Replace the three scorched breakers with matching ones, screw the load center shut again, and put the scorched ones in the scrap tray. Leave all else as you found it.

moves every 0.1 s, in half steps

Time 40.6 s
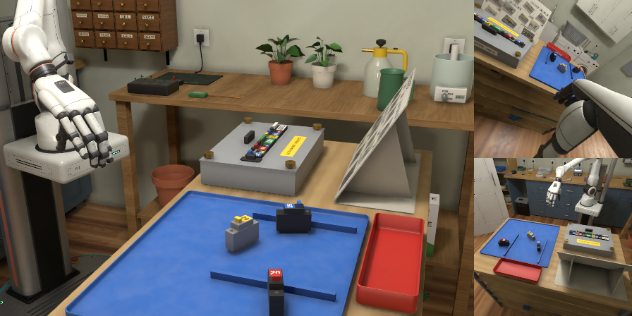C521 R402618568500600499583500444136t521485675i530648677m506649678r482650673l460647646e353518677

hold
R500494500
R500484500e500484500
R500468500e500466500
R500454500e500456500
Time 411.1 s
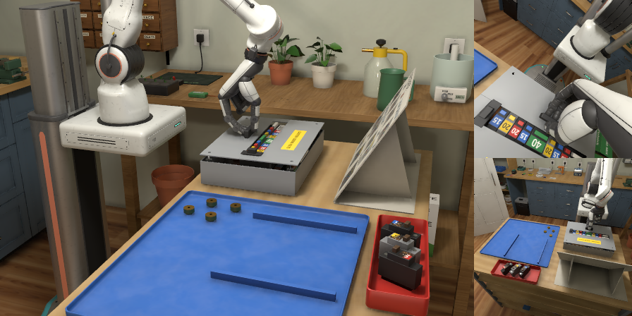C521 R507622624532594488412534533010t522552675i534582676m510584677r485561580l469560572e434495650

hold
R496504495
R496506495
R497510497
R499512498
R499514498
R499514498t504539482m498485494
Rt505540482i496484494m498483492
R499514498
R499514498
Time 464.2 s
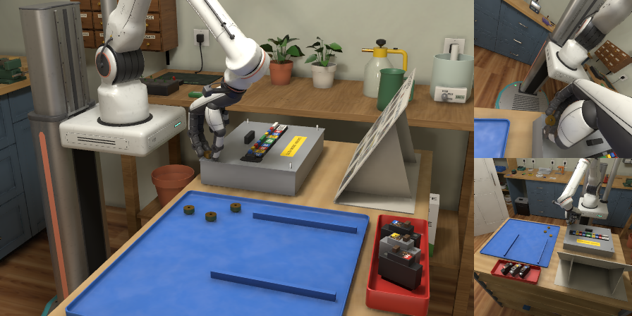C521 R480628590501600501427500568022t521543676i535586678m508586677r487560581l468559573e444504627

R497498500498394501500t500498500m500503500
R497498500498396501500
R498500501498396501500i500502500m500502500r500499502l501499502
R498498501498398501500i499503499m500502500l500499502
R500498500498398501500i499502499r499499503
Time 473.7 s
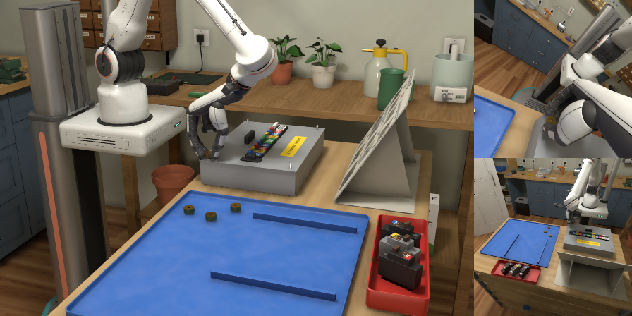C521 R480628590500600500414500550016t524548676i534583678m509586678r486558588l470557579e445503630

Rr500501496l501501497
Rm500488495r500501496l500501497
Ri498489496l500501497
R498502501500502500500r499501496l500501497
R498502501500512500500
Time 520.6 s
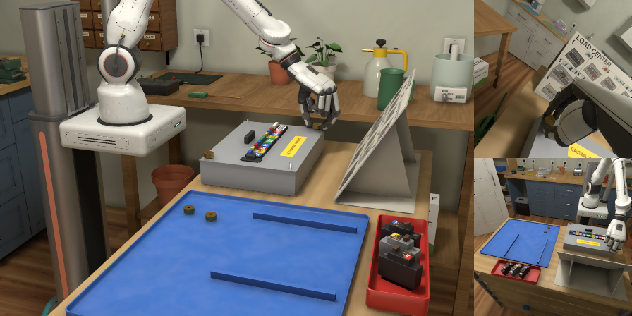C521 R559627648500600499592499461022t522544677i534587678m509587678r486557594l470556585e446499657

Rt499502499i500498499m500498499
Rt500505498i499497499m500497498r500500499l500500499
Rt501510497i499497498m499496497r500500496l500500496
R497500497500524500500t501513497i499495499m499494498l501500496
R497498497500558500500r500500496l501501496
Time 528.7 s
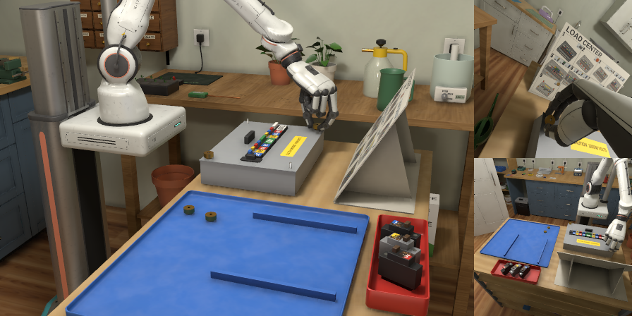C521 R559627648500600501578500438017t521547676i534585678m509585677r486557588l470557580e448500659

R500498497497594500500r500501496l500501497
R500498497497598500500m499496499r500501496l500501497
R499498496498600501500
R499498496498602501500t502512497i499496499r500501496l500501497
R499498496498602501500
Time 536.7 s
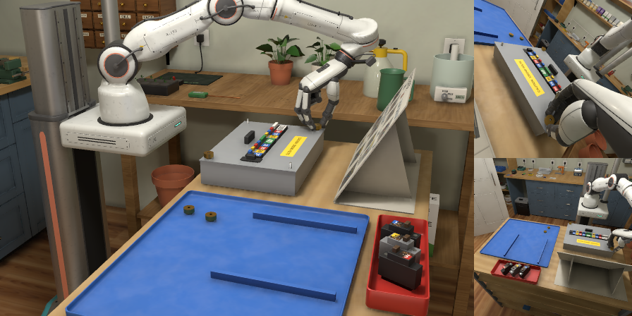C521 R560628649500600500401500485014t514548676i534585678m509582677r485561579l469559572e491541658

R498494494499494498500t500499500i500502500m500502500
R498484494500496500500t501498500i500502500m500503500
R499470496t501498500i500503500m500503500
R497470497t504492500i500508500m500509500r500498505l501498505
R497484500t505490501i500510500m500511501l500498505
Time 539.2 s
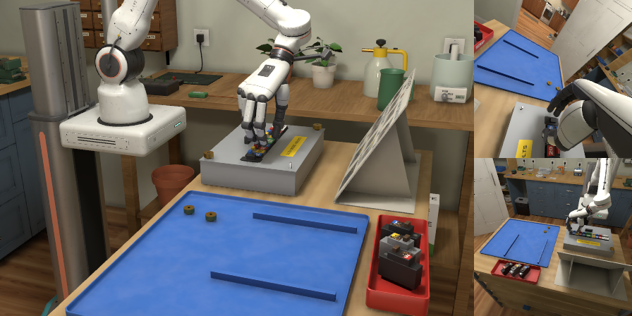C521 R517616585501600501435501424040t521536677i533597678m509597678r486557594l470556584e449501643

R437496412496474501500
R438498411496474501500
R440498412497474500500
R440498412497472500500
R440498412497472500500
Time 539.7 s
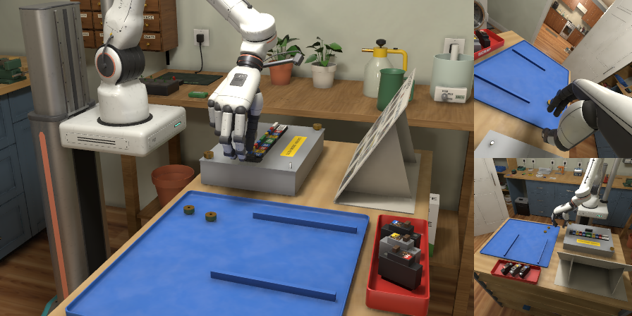C521 R501616561501600501457501410040t521536677i533597678m509597678r486557594l470556584e437497640

R438498411497474500500
R438498411497474500500
R442506415496476501500
R447520424496478501500
R461542444497484500500
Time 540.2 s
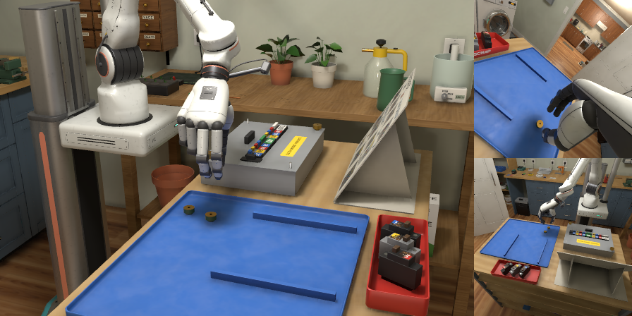C521 R486618538500600501480501402040t521536677i533597678m509597678r486557594l470556584e430496635

R478566471496492498500
R492572491
R499556498
R500532500
R501514502
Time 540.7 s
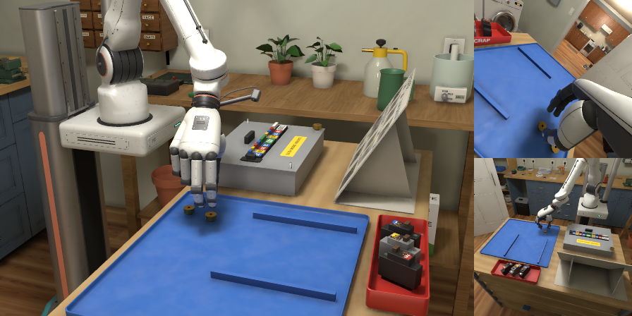C521 R483633533501600500483500401040t521536677i533597678m509597678r486557594l470556584e434500627

hold
hold
hold
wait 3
R500498503
hold
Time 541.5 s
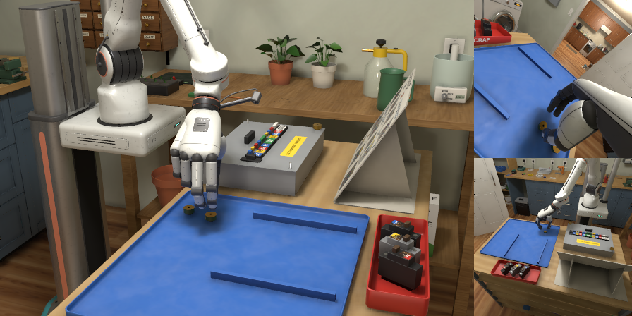C521 R483634534501600500483500401040t521536677i533597678m509597678r486557594l470556584e435500627

hold
hold
R498518504501500502500
R498536504t500503500i500497500m500497500
R498544504t500504499i500498499m500498499r500500499
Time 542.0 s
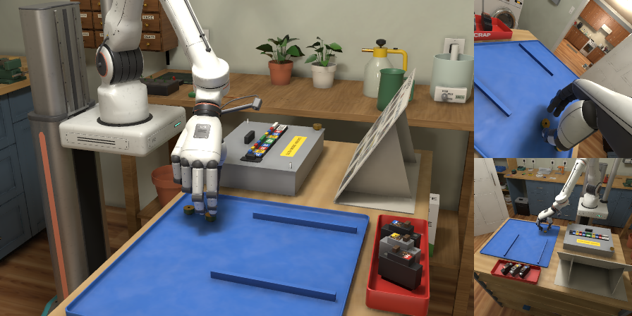C521 R483639534500600500483500401037t521537677i533596678m509596678r486557594l470556584e437502625

R498540504t501512498i500495499m500495499r500500497l500500498
R498532504t500503500i500499500m500499500r499500500l500499500
R500522503t501509498i500496499m500496499r500500498l500500498
R498510501t499494501i500501501m500501501r500500502l500500501
hold
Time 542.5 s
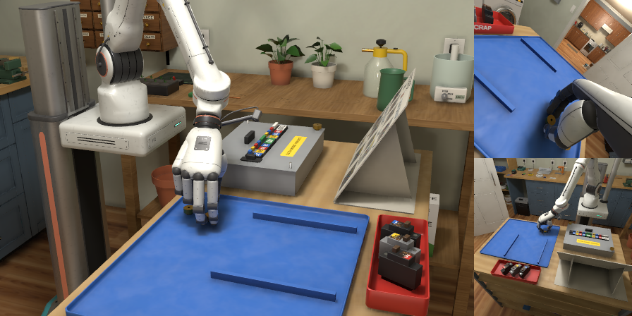C521 R483645534500600500483500401026t522545675i533592677m509592677r486557592l469556583e440504622

Rt500492501l501500502
Rt500494501i501503501
Rt500499501i501500501m500498500
Rt500504500i500499500m500498499r500500499l500500499
R498502501t501510498i499496499m500495498r500500496l500500496
Rt501516496i499493498m500493498l501500496
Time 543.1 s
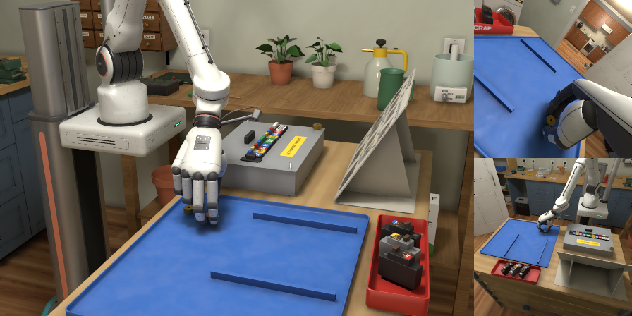C521 R483645534500600500483500401030t521540677i534591678m509592677r486557594l470556584e439504622

R498502501r500500496l501501496
Rr500500496l501501496
Ri500495499m500495498r500500496
Rr500501496l501501497
Rt500508498r500501496l500501497
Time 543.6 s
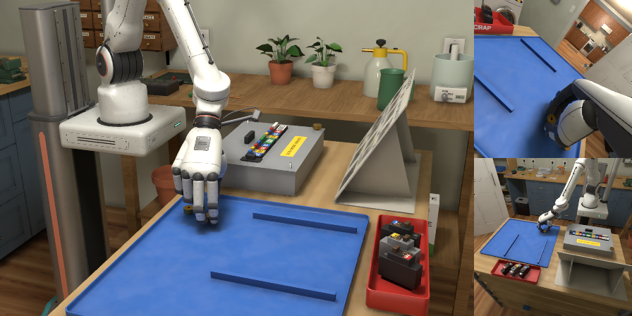C521 R483645534500600500483500401018t522549675i533587677m509588677r486557587l470557578e440504622

R500496503m500495499r500501496l500501497
R500482503r499501496l500501497
R498460501i499495499r499501497l500501497
R498436501t501509498m500494498r499501497
R498420501
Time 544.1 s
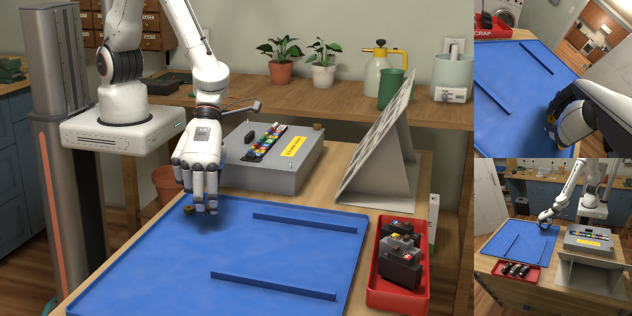C521 R483639534500600500483500401017t522549675i534587677m509588677r486558581l469559573e436501626

R500416500t501510498i499495499r500502499l500501499
R503416503
R518426516501494502500
R539440530501486502500t502511497i499494498m499493498r499502499
R560468546501478502500
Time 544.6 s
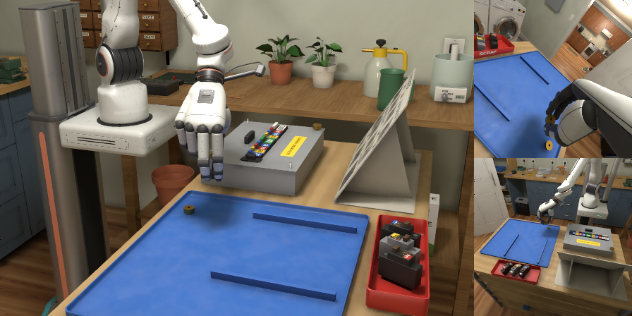C521 R487617538500600500488500401017t522549676i534586678m509587677r486560580l469560572e429496636

R574488558500472500500
R581500562502470499500
R582500564502470499500
R581500562502470499500
R580498564502470499500
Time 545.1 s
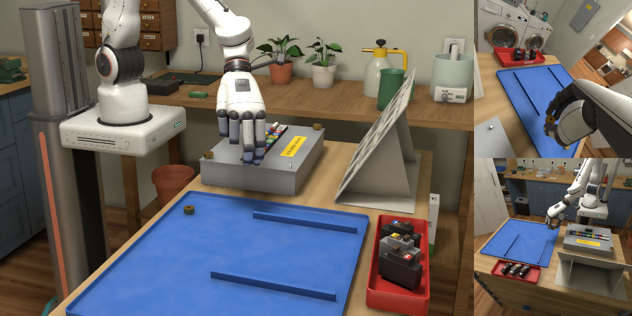C521 R509616554499600499515499401016t522548676i534586677m508586677r485561579l469560572e432496640

R580498564503470497500
R580500564503470497500
R576508559502472499500
R566514551500476497500
R541524533502484496500
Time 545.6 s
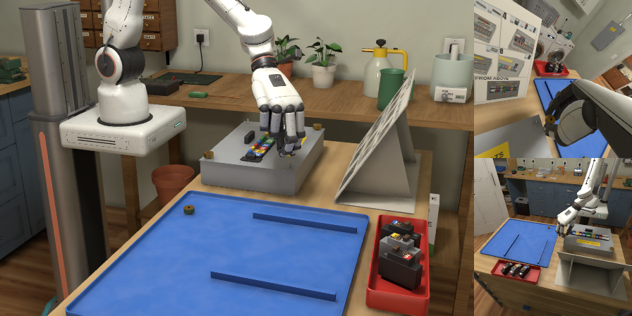C521 R530618570498600499540500408016t523548676i534586677m508586677r485561579l469560572e437497642

R517530514
R503520503
R498506501502500499500
hold
Rt501512497
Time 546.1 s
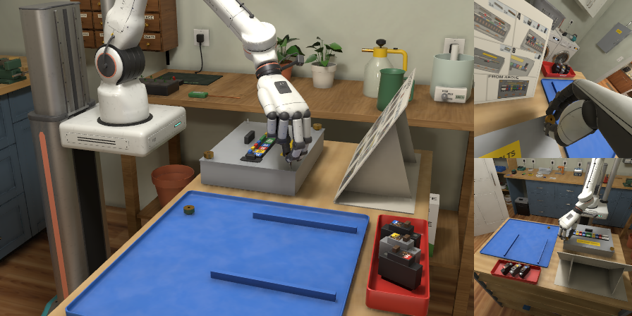C521 R532622572499600500542500409016t523548676i534586677m508586677r485561579l469560572e440498641

hold
hold
hold
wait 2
R500502503
R498504504
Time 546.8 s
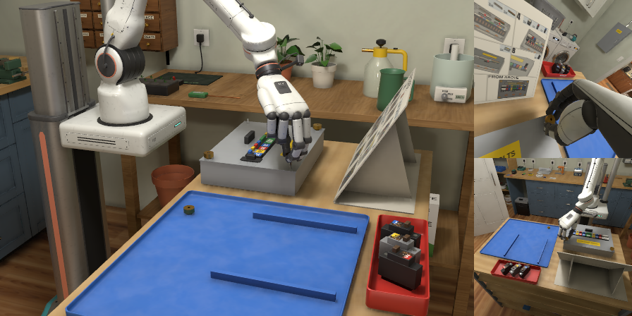C521 R532622572500600500542500409016t523549676i534586677m508586677r485561579l469560572e440498641

R497504503
R499504498
R497504497
R496504495
R496502495
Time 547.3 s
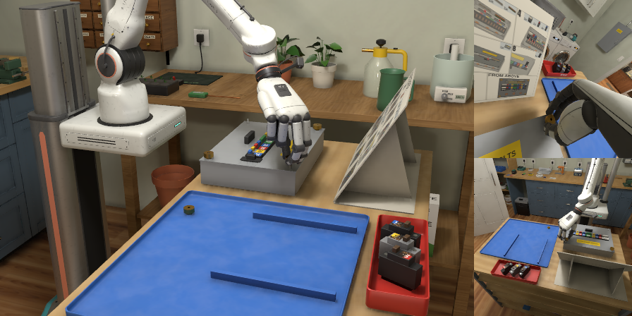C521 R532624572500600500542501409016t523549676i534586677m508586677r485561579l469560572e441498640

R497504497
R499504498
R497504500
hold
hold
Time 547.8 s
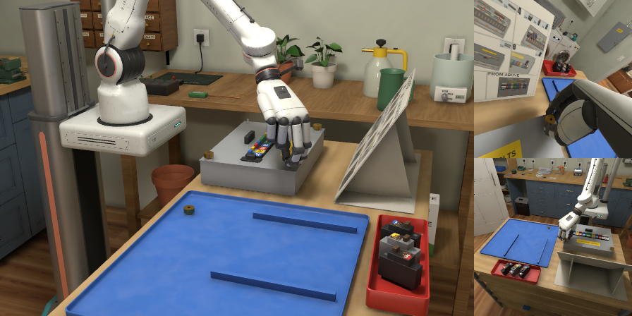C521 R532625572500600500542501409016t523548676i534586677m508586677r485561579l469560572e441499640

hold
R497502500
R498506501
R498508501t500513496
R499508498
